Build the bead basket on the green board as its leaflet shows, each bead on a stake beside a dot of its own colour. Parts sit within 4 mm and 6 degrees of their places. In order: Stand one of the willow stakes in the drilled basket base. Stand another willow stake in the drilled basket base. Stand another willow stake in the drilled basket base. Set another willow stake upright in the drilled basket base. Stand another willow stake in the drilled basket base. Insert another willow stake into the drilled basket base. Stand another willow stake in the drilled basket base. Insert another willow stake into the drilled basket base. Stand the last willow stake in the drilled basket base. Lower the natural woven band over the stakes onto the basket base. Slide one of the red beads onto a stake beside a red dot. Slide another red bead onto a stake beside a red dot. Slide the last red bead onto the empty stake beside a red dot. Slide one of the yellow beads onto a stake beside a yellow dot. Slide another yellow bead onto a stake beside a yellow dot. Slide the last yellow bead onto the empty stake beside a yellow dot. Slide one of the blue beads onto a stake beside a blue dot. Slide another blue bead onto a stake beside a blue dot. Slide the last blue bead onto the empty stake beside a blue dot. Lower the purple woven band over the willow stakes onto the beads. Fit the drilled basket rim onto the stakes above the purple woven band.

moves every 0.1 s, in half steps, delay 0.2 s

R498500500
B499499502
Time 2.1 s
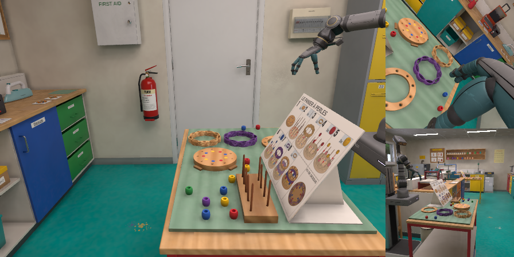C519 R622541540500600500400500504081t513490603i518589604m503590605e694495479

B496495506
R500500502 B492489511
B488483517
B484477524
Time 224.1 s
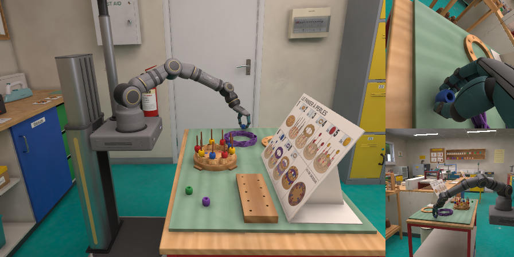C519 R563613579500600500573500432017t513524604i520552606m505554605e471536580

R429428405500512502500
R416450388500512502500
R411464381500514502500
R410470378500514502500
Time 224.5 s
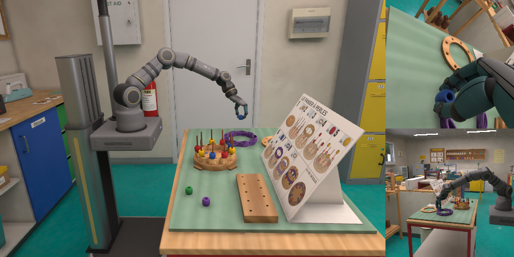C519 R556598570500600500570500429017t513524604i520552606m505554605e464522577

R408474378500514502500
R410474378500514500500
R410472378500514500500
R410472378500514502500
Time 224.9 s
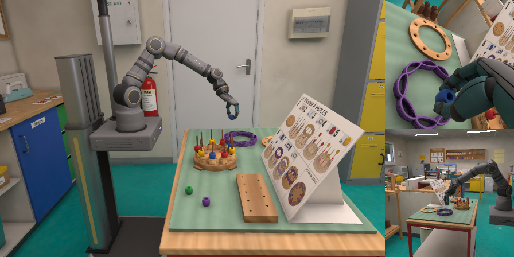C519 R542593551500600500565500424017t513524604i520552606m505554605e453509570

R410472378500516502500
R410472378500516502500
R409472380500514502500
R409474380500514502500
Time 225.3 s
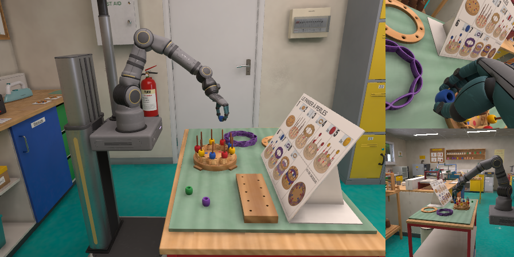C519 R527588532500600500559500419017t513524604i520552606m505554605e443501561

R413476383500514502500
R424480398500512500500
R440484419500510500500
R463488448
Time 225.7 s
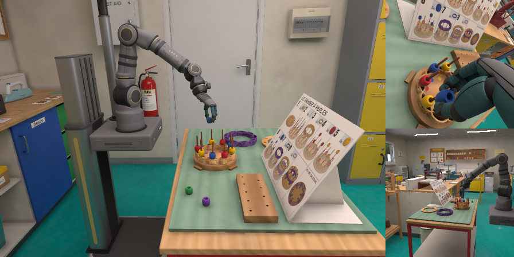C519 R513584513500600500552500415017t513524604i520552606m505554605e430496543

R483494474
hold
hold
hold
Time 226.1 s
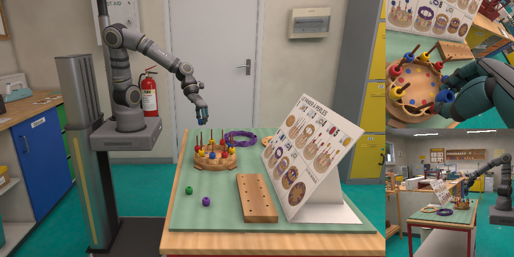C519 R505581502500600501549500413017t513524604i520552606m505554605e421497531

hold
hold
R502500500
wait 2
R502518498
R503534494
R503542494
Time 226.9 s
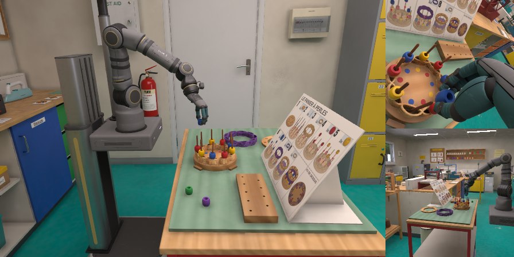C519 R505581502500600500548500412017t513524604i520552606m505554605e421496531

R503538496
R502532498
R502532498
R502544500
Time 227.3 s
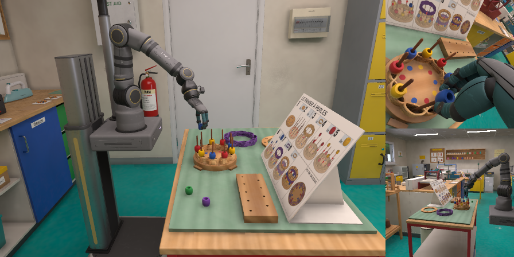C519 R505587502500600500548500412017t513524604i520552606m505554605e427496538

R502560502
R501572504t500509498
R502574502
R502562500
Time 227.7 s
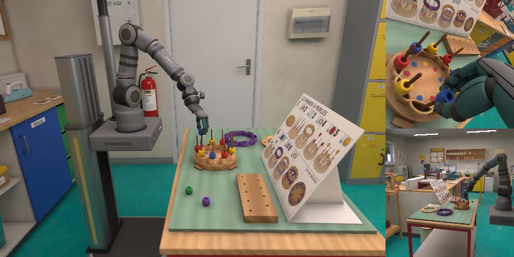C519 R505594502500600500548500412017t513524604i520552606m505554605e435497548

R500544500
R500524500500500500500
hold
hold
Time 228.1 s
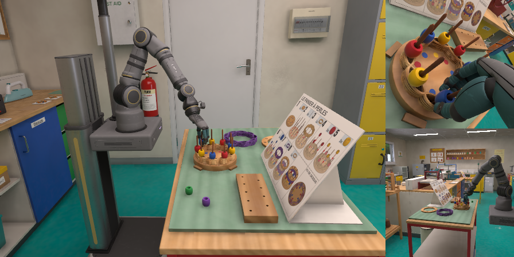C519 R505604502500600500548500412017t513523605i520551606m505554605e447501557

hold
Rt501507499i500497499m500496499
Rt500502500i500499500m500499500
Rt500499500i500501500m500501500
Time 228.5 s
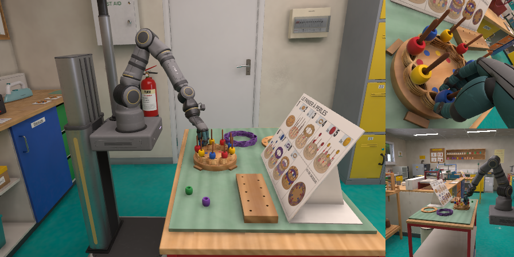C519 R505606502500600500548500412017t513523605i520551606m505554605e448502558

Ri500502500m500501500
Rt500498500i500502500m500502500
Rt500498500i500503500m500503500
Rt500495500i499507500m500506500
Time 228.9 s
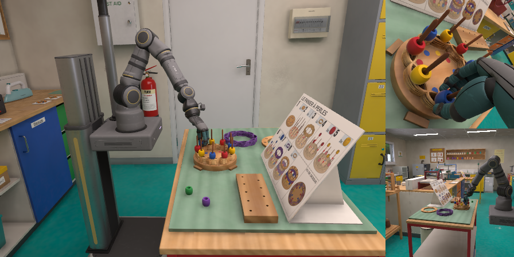C519 R505605502500600500548500412020t513522605i520553606m505555606e448502558

Rt500494500i500509500m500506500
Rt500496499i500507499
hold
hold
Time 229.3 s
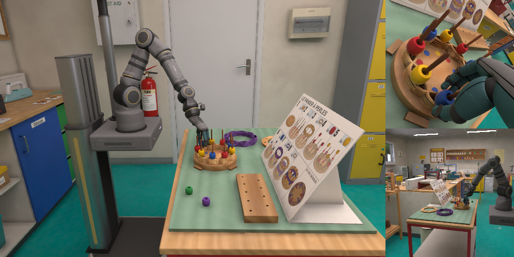C519 R505605502500600500548500412029t513518605i520559606m505560606e448502558

hold
R500496500m500500499
R500478500
R502454500t500500501
R502420500
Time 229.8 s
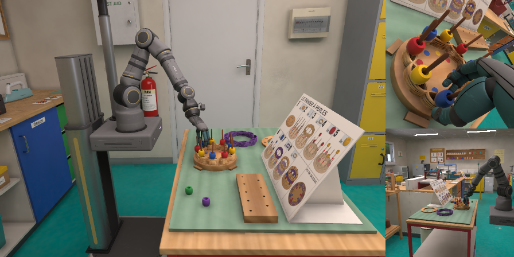C519 R505605502500600500548500412034t513516604i520563605m505562606e448502558

R502398500
R500388500e371472346
R498388498
R499400494
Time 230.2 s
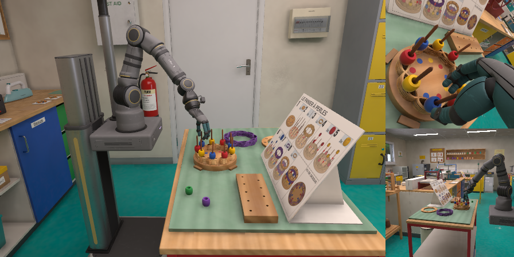C519 R506595503500600500548500412034t513516605i520563605m505562605e437497551

R501414494
R500446498
hold
hold
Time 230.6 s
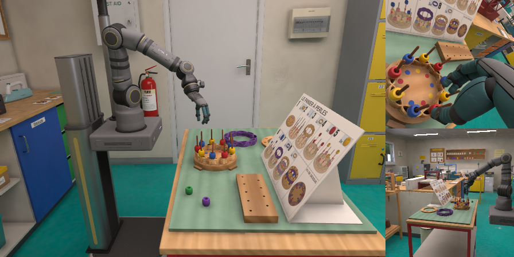C519 R505579502500600500548500412034t513516605i520563605m505562605e420497529

hold
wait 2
R506494501498500500500
R515480505494500497500
R532460514491498494500e511492529
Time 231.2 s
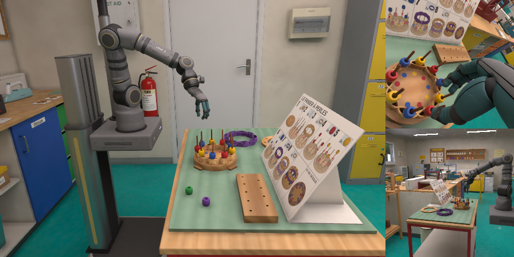C519 R505575502500600500548500412034t513516605i520563605m505562605e418497527

R550444528485494491500e519490547
R568434548482492490500e532488565
R583436573482488490500e545490574
R593450598483484493500e558494579
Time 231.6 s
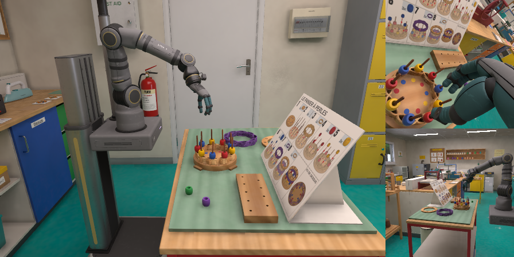C519 R509570504503600496549495413034t513516605i520563605m505562605e419496530

R599474619489480496500
R596504635496476501500
R590532644503476505500e583518555
R576552643510478510500e582522541
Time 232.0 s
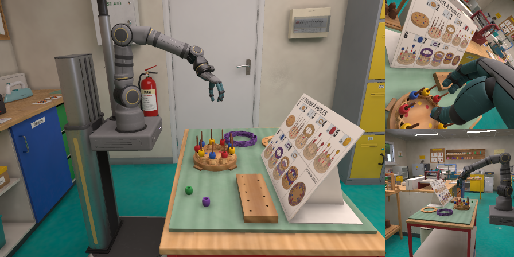C519 R523561517508599486555484418034t513516605i520563605m505562605e428495543

R562564632516480511500e579524524
R547564613520484512500e567524513
R533554590518488510500e552520506
R521538561515492507500e535516501
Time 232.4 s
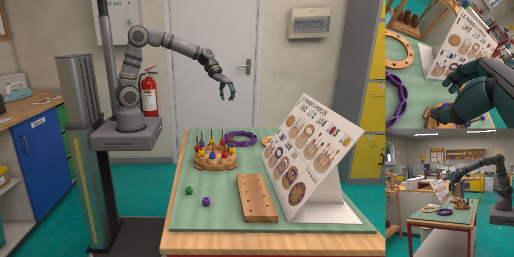C519 R536568541505599490565490425034t513516605i520563605m505562605e442498551

R510520534
R504508513506498501500
hold
hold
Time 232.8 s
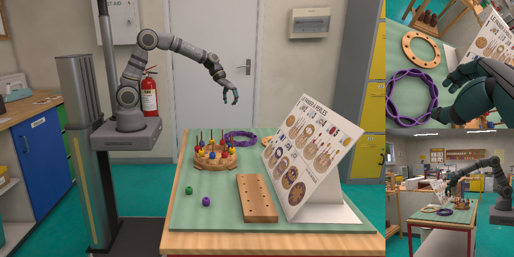C519 R541575553500600499570499428034t513516605i520563605m505562605e449502552

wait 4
R498498498
hold
hold
hold
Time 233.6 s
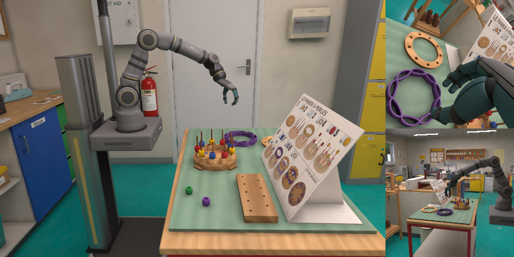C519 R541575554500600500570500429034t513516605i520563605m505562605e449502551

R500522498t500502499
R500548498t500503499
R500584498t500507499i500498500m500498500
R500608498t500499500i500499500m500500501
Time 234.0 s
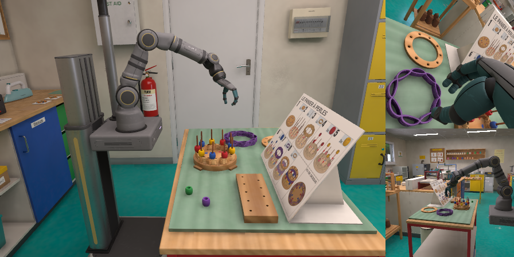C519 R540576554500600500570500429033t513517604i520563605m505562605e449501551

R500622498500498500500t500503500i500499500m500498500
R500622498t500499500i500499500
R500606500t500501500
R500582498t500505499i500497500m500497499
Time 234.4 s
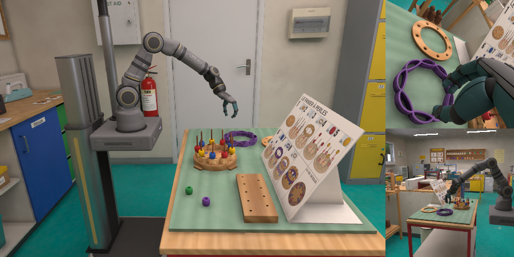C519 R541593554500600500570500429029t513520604i520562605m505561605e454505553

R498550500t500499500i500501500m500500501
R498524498t500503500i500499500m500498500
Rt500497501m500501501
hold
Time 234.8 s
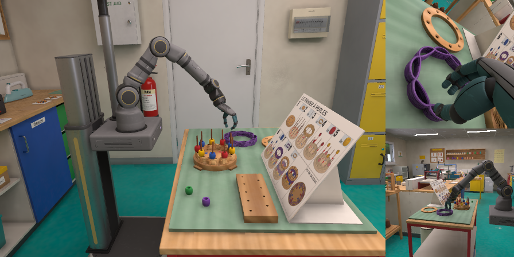C519 R541606554500600500571500429026t513522604i520560605m505559605e461509557

Rm500501500
hold
R500508500t500499500
R500524502500502500500
R499540504
R499548504
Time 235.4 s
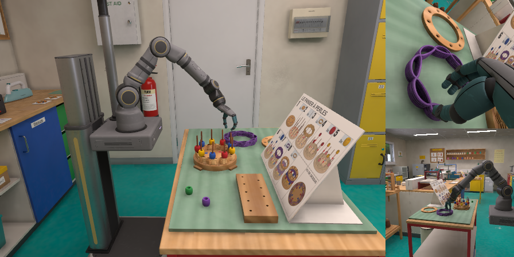C519 R541607554500600500571500429028t513520605i520559605m505560605e461510557

R500544502
R500534500
R500522498
hold
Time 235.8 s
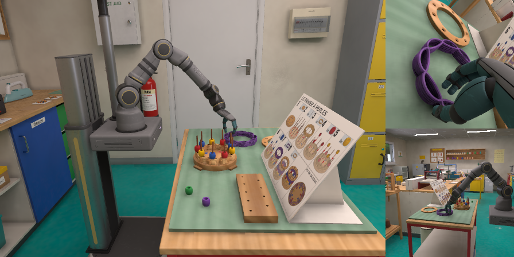C519 R540614554500600500570500429028t513519605i520559605m505560605e464513559

hold
hold
Rt500505500i500496500m500495500
hold
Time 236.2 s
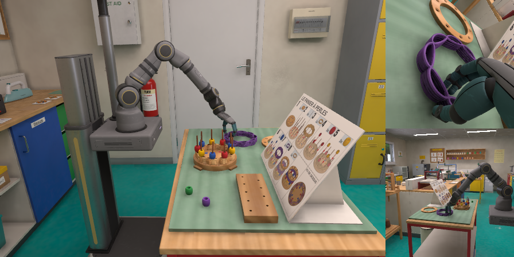C519 R540617554500600500570500429028t513519605i520559605m505560605e465514560

Rt500505500i500496500m500495500
Rt500505500i500496500m500495500
Rt500504500i500496500m500495500
Rt500504500i500496500m500495500
